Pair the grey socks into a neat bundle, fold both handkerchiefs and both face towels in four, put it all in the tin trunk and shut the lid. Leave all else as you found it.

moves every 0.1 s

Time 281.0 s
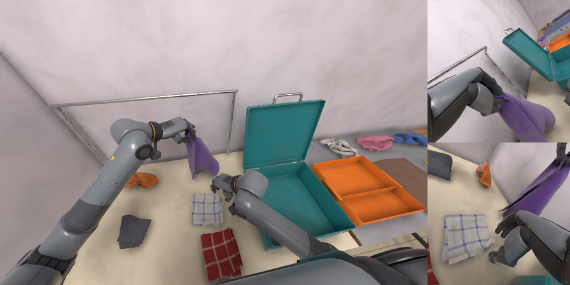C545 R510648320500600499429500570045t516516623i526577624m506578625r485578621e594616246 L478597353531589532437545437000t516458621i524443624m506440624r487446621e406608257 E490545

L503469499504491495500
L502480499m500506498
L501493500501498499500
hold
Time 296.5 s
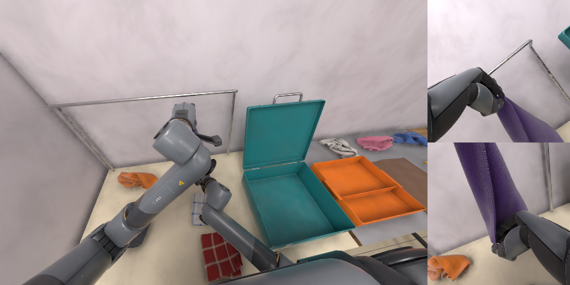C545 R470642343416550522525500597008t517534623i525560625m506558625r487554621e565627243 L482578351495584554507554416000t516458621i524444624m506441625r487447621e431613269 E490545

hold
hold
hold
hold
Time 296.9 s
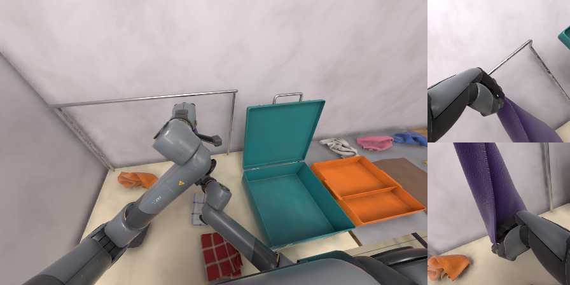C545 R470642343416550522525500597008t517534623i525560625m506558625r487554621e565627243 L482578351495584554507554416000t516458621i524444624m506441625r487447621e431613269 E490545

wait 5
R501500500
R509497501t500499501m500501500r500501500
R519493501t500498501i500501500m500502500r500504500
R524491501t500493501i501507500m500509500r499513500
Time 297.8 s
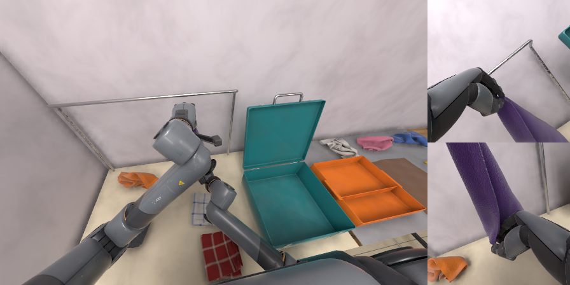C545 R474641343416550522525500597010t517533624i525560625m506559625r487555621e569626243 L482578351495584554507554416000t516458621i524444624m506441625r487447621e431613269 E490545

R524492502t500498500i500502500m500504500r499508500
R523492502t500494500i501506500m500507500r499508500
R521492501499499499500t500491500i501509500m500509500r499509500 L498500499
R518497495499496495500t500489500i501511500m500511500r499509500 L488500496498504500500
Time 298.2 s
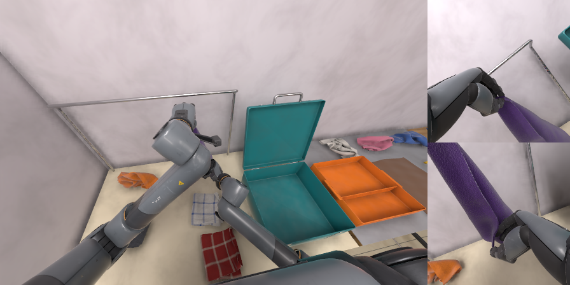C545 R485637343417551521524500597030t517524624i526570625m506570625r485569621e578624244 L482578351495584554507554416000t516458621i524444624m506441625r487447621e431613269 E490545

R514501489499492491500r499508500e536485516 L477500492495509501500
R511503486499490488500e537482520 L472499490494511501500
R510503486500490488500e533481521 L471499490494511501500
R510504486499489488500e530481519 L471500490494510502500
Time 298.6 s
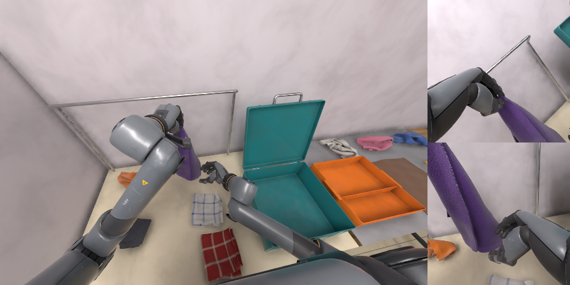C545 R490639337424565509510498599040t517518624i526575625m506575625r485575621e593617251 L470578347502589546492546412000t516458621i524444624m506441625r487447621e424614264 E490545

R511504486499489488500e527480519 L472500490494510502500
R511503486499489488500e524478519 L472500491494510502500
R510504486499490488500e522478518 L472500491494510502500
R510503486499490488500 L472500490494511501500
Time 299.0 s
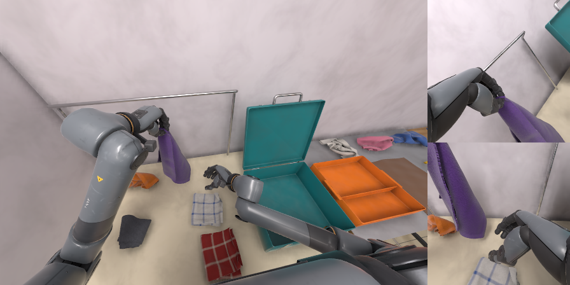C545 R495641330437577497494499600041t517518624i526575625m506575625r485575621e603608258 L458579342506592538477538410000t516458621i524444624m506442624r487447621e417614259 E490545

R510504486499489488500 L472500490494511501500
R510504486499489488500 L472500491494510502500
R510504486499490488500 L473500491494510502500m500505498
R510504486499490488500 L472500491493511501500
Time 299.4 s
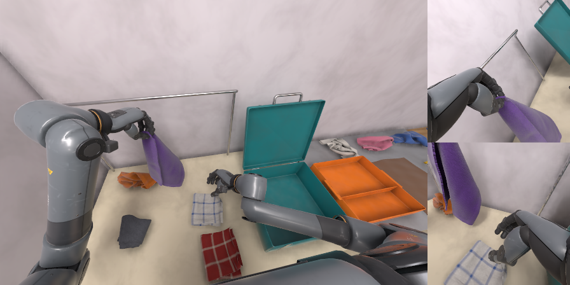C545 R500644324453587487479503598041t517518624i526575625m506575625r485575621e609599265 L446579338509595528462530412000t517458621i524444624m506442624r487447621e412613256 E490545

R510504485499490488500 L472500491493511501500
R510504485499489488500 L472500491494510502500
R509504486499489488500 L475502491494510502500e484492497
R508505488500490489500 L489509495496506501500e483493490
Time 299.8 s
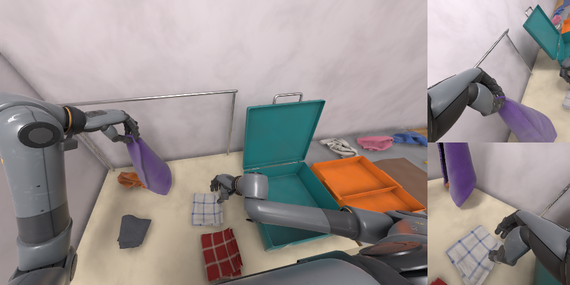C545 R505645318471594481465509593041t517518624i526575625m506575625r485575621e612593270 L435580334511598518449521417000t517458621i524444624m506442624r487447621e407610255 E490545

R507506490502490490500 L502517499497502501500e491500486
R508507491503489491500 L509522500498500501500
R508507491502489491500 L511522501498500501500
R507507491502490491500 L511521501
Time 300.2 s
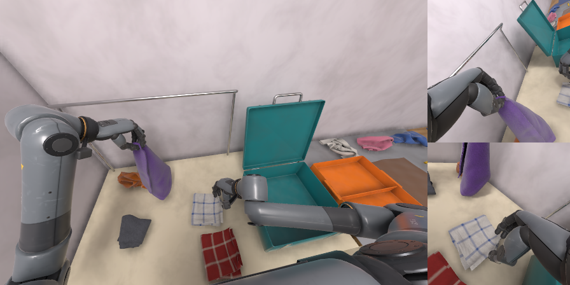C545 R509649314488597481452511587041t517518624i526575625m506575625r485575621e613590273 L439589334510598515448518416000t517458621i524444624m506442624r487447621e405611250 E490545

R506507491503490491500 L509522501499500501500
R506507491503490491500 L509522501498500501500
R507507490502489491500 L509522501498500501500
R508507490502489491500 L510522501
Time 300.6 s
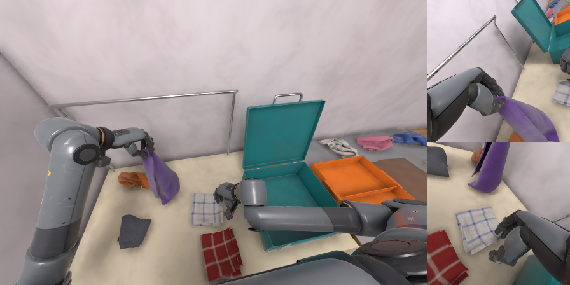C545 R513652310504599484440515579041t517518624i526575625m506575625r485575621e613588275 L443599334508599513448515416000t517458621i524444624m506442624r487447621e407614246 E490545

R507507491503490491500 L509520501499500501500
R504504495502494494500 L505512500
hold
L500500500
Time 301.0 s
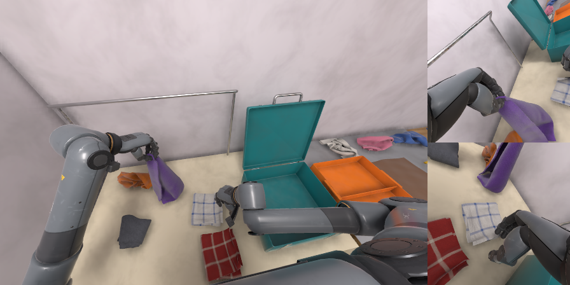C545 R514653308512598487436517575041t517518624i526575625m506575625r485575621e612588276 L444603334508599512448514416000t517458621i524444624m506442624r487447621e408615243 E490545

hold
hold
hold
hold
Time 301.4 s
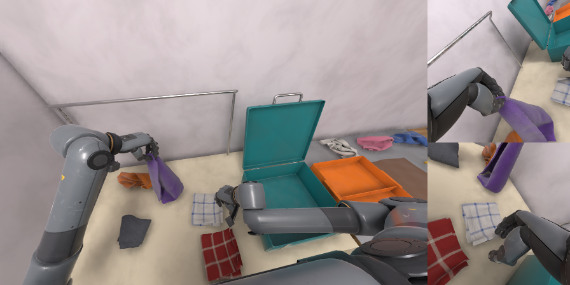C545 R514653308511598487436517575041t517518624i526575625m506575625r485575621e612588276 L444603334508599512448514416000t517458621i524444624m506442624r487447621e408615243 E490545

hold
hold
hold
hold
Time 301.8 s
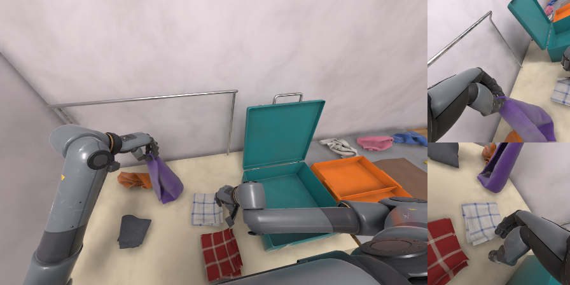C545 R514653308511598487436517575041t517518624i526575625m506575625r485575621e612588276 L444603334508599512448514416000t517458621i524444624m506442624r487447621e408615243 E490545

hold
hold
hold
hold
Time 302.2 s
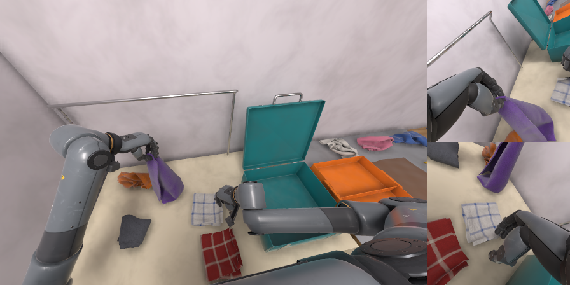C545 R514653308511598487436517575041t517518624i526575625m506575625r485575621e612588276 L444603334508599512448514416000t517458621i524444624m506442624r487447621e408615243 E490545

hold
hold
hold
hold
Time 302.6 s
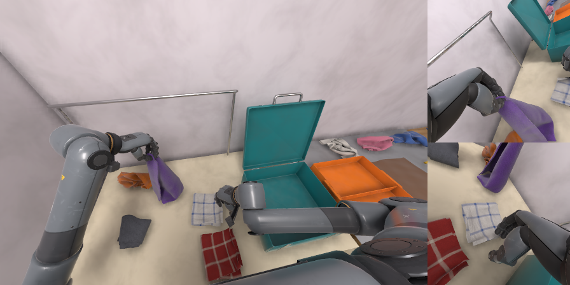C545 R514653308511598487436517575041t517518624i526575625m506575625r485575621e612588276 L444603334508599512448514416000t517458621i524444624m506442624r487447621e408615243 E490545

hold
hold
hold
hold
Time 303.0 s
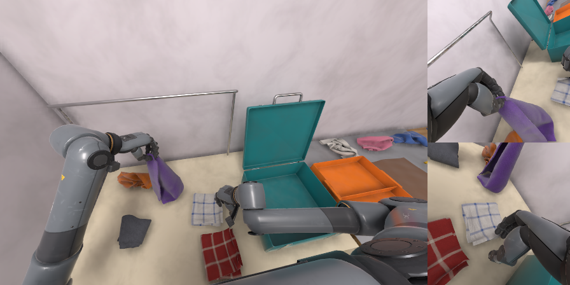C545 R514653308511598487436517575041t517518624i526575625m506575625r485575621e612588276 L444603334508599512448514416000t517458621i524444624m506442624r487447621e408615243 E490545

hold
hold
hold
hold
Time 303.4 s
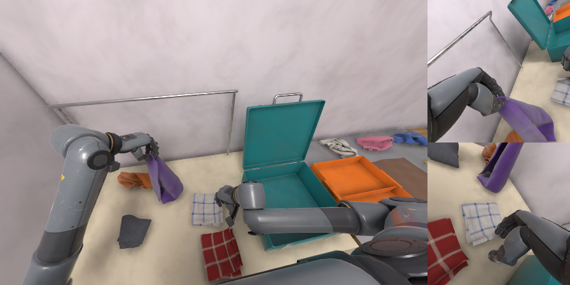C545 R514653308511598487436517575041t517518624i526575625m506575625r485575621e612588276 L444603334508599512448514416000t517458621i524444624m506442624r487447621e408615243 E490545

hold
hold
hold
hold
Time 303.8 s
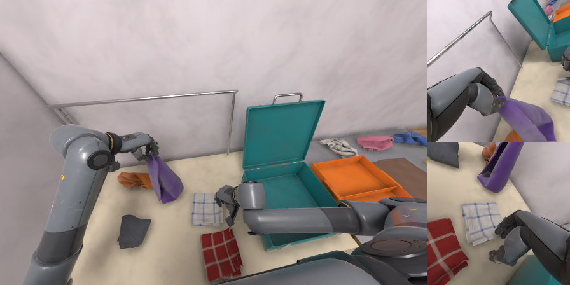C545 R514653308511598487436517575041t517518624i526575625m506575625r485575621e612588276 L444603334508599512448514416000t517458621i524444624m506442624r487447621e408615243 E490545

hold
hold
hold
hold
L509508503498501501500
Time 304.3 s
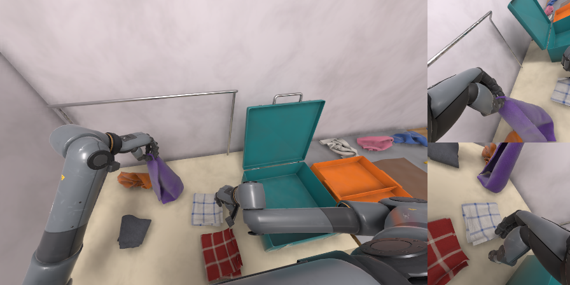C545 R514653308511598487436517575041t517518624i526575625m506575625r485575621e612588276 L444603334508599512448514416000t517458621i524444624m506442624r487447621e408615243 E490545

L517515507497502502500
L521518509497502502500
L521518509497502502500
L521518508497502502500
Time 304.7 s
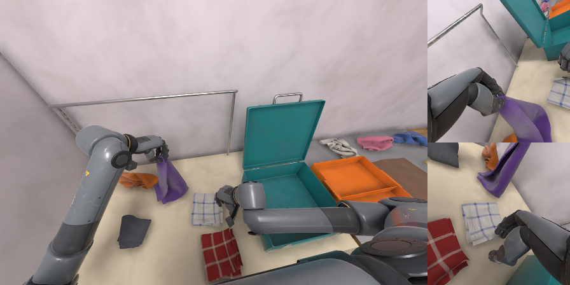C545 R514653308511598487436517575041t517518624i526575625m506575625r485575621e612588276 L452610337505600507445509417000t517458621i524444624m506442624r487447621e410615247 E490545

R500500499 L520518508497502502500
L520518508497502502500
L521518509497503502500
L521518509497503502500
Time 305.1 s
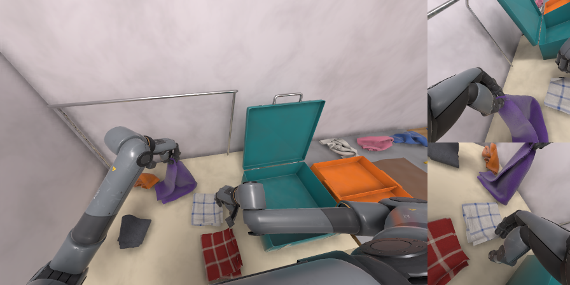C545 R514653308511598487436517575041t517518624i526575625m506575625r485575621e612588276 L461618341502600502442503419000t517458621i524444624m506443624r487447621e413615251 E490545

L521518508497502502500
L520518508497502502500
L520518508497502502500
L519519508497503503500
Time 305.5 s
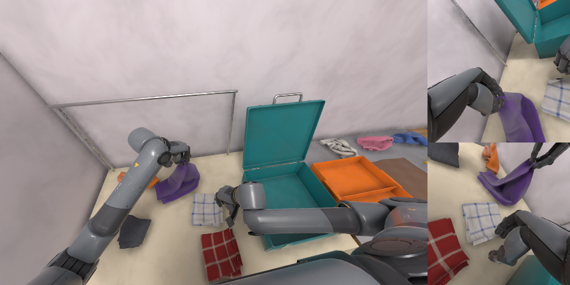C545 R514653308511598487436517575041t517518624i526575625m506575625r485575621e612588276 L470626344498600497439497421000t517458621i524444624m506443624r487447621e416615257 E490545

L519520509497504503500
L518520509497504503500
L518520508497503503500
L518520508497503502500
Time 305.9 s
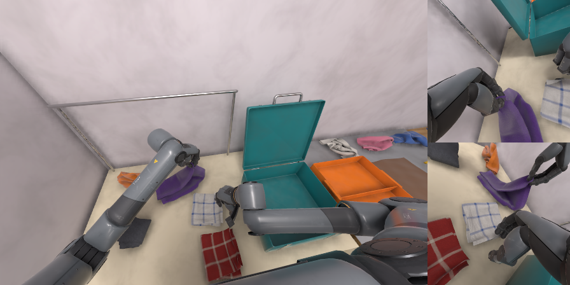C545 R514653308511598487436517575041t517518624i526575625m506575625r485575621e612588276 L478635348493599492435490424000t517458621i524444624m506443624r487447621e421614262 E490545

L518521508497504502500
L518521508497504503500
L518520508497504503500
L518520508497504503500
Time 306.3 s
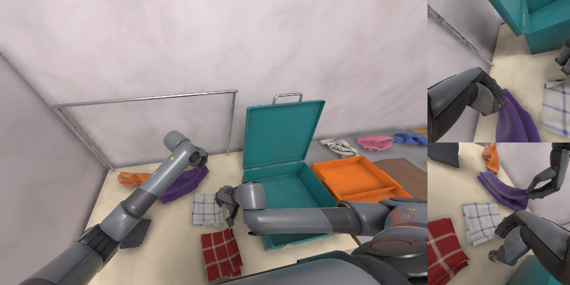C545 R514653308511598487436517575041t517518624i526575625m506575625r485575621e612588276 L485644351488599488432483429000t517458622i524444624m506443624r487447621e426612268 E490545

L518520508497504503500
L518519508497504503500
L518518507497504503500e509488518
L518517507497504503500e505484521
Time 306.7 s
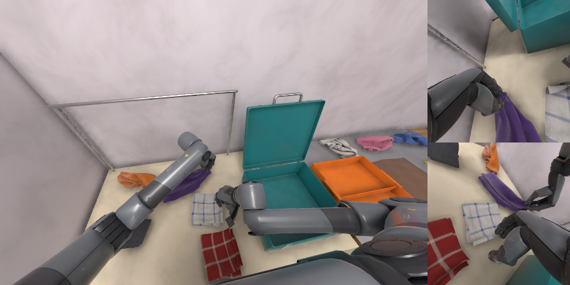C545 R514653308511598487436517575041t517518624i526575625m506575625r485575621e612588276 L492652354483597484429477434000t517459622i524444624m506443624r487447621e432609275 E490545

L516517507497504503500e507484520
L517517507497505503500e515487517
L516516507498505503500
L511509504
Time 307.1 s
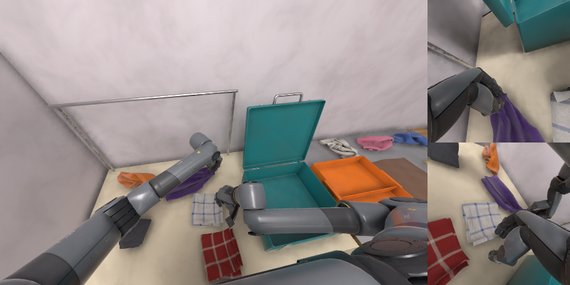C545 R514653308511598487436518575041t517518624i526575625m506575625r485575621e612588276 L499659357477595481426470440000t517459622i524444624m506443624r487447621e438602283 E490545

hold
hold
L499500499500500500500
hold
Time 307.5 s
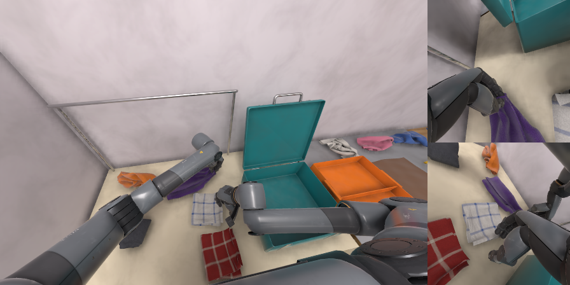C545 R514653308511598487436517575041t517518624i526575625m506575625r485575621e612588276 L500660358476595481425469441000t517459622i524444624m506443624r487447621e439602283 E490545

hold
hold
hold
L500501501
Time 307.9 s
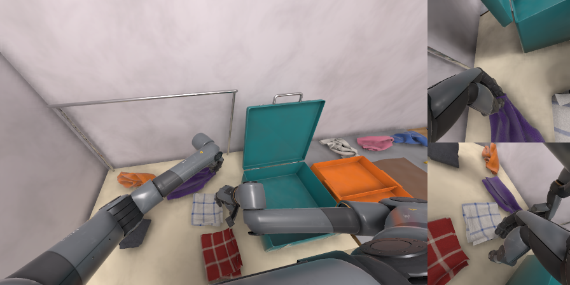C545 R514653308511598487436517575041t517518624i526575625m506575625r485575621e612588276 L500660358476595481425469441000t517459622i524444624m506443624r487447621e439602283 E490545

Lt501495499i500504499m500501500r500497500
L501502501t500504501i500498500m500498501r499493500
L502502501t500509502i500495501m500496501r499493500
Lt500513501i501492500m500493500r499492500
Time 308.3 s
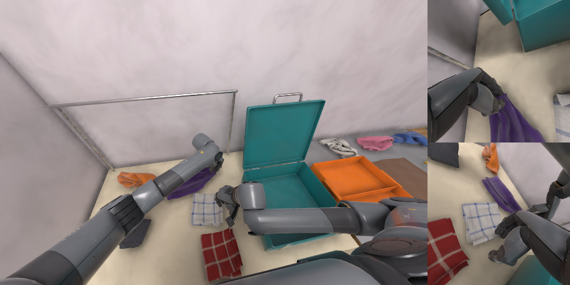C545 R514653308511598487436517575041t517518624i526575625m506575625r485575621e612588276 L500661358476595481425469441002t517461622i524442624m506442624r487443621e440602284 E490545

L501501501t499509501i500495500m500496500r500497500
L501502501t499508500i501493500m500492500r499493500
Lt500502500i500498500m500497500r500496500
L501502500t500505500i501495500m500494500r499493500
